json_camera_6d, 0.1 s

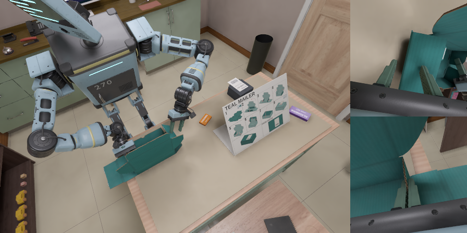R -225 255 920, 44 90 3, -88 43 -21, 2. L 4 75 967, -18 88 44, -81 12 -57, 50. Base. Camera 917, -10 -60 -79
{"right": {"position": [-0.225, 0.255, 0.920], "rotation": [0.201, -0.066, -0.977, -0.877, 0.433, -0.209], "gripper": 0.002}, "left": {"position": [0.004, 0.075, 0.967], "rotation": [0.554, 0.457, -0.695, -0.813, 0.120, -0.569], "gripper": 0.050}, "base": [0.000, 0.000, 0.000]}

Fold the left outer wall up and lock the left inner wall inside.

{"right": {"position": [-0.226, 0.258, 0.926], "rotation": [0.187, -0.083, -0.979, -0.876, 0.437, -0.204], "gripper": 0.000}, "left": {"position": [-0.022, 0.089, 0.961], "rotation": [0.555, 0.459, -0.694, -0.813, 0.121, -0.570], "gripper": 0.055}, "base": [0.000, 0.000, 0.000]}
